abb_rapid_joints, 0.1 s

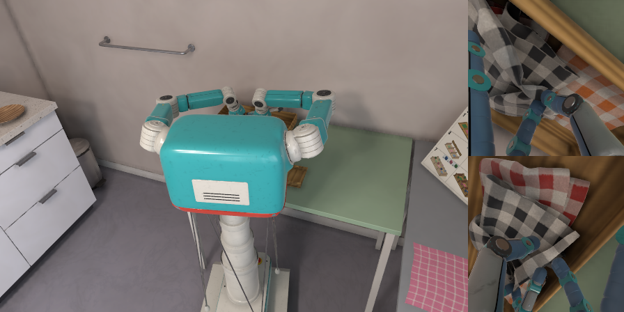R joints 81 32 -77 94 62 -78 -68, 529 -64 90, 39 3 -92, -79 53 -32, 22, tips 0 -18 123, 96 0 109, 0 18 123, -96 0 109. L joints 76 30 -71 81 66 -68 44, 568 50 70, 33 -20 -92, -85 37 -38, 0, tips 0 1 123, 83 0 119, 0 -7 125, -75 0 122. Torso joints 419. Base. Camera -952 -270 1095, 76 19 -62, 18 -98 -9
T_ROB_R: MoveAbsJ [81.4,32.4,-77.0,93.6,62.0,-78.0,-67.9], vmax, fine, tool0;
T_ROB_R: g_MoveTo 22.3;
T_ROB_R: Set_thumb [0.0,-17.7,123.3];
T_ROB_R: Set_index [96.1,0.0,108.7];
T_ROB_R: Set_middle [0.0,18.0,123.4];
T_ROB_R: Set_ring [-96.2,0.0,108.6];
T_ROB_L: MoveAbsJ [76.0,30.4,-71.0,81.3,66.2,-68.2,43.5], vmax, fine, tool0;
T_ROB_L: g_MoveTo 0.0;
T_ROB_L: Set_thumb [0.0,1.3,122.9];
T_ROB_L: Set_index [83.1,0.0,118.7];
T_ROB_L: Set_middle [0.0,-7.1,124.8];
T_ROB_L: Set_ring [-75.2,0.0,121.7];
Set_torso [418.8];
Set_base [0.0,0.0,0.0];

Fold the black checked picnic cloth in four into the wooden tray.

T_ROB_R: MoveAbsJ [82.6,33.1,-75.6,92.3,65.0,-78.9,-70.6], vmax, fine, tool0;
T_ROB_R: g_MoveTo 22.2;
T_ROB_R: Set_index [96.0,0.0,108.8];
T_ROB_R: Set_middle [0.0,17.9,123.3];
T_ROB_R: Set_ring [-96.1,0.0,108.8];
T_ROB_L: Set_thumb [0.0,-18.9,107.3];
T_ROB_L: Set_index [85.1,0.0,117.2];
T_ROB_L: Set_middle [0.0,24.4,99.1];
T_ROB_L: Set_ring [-75.6,0.0,121.9];
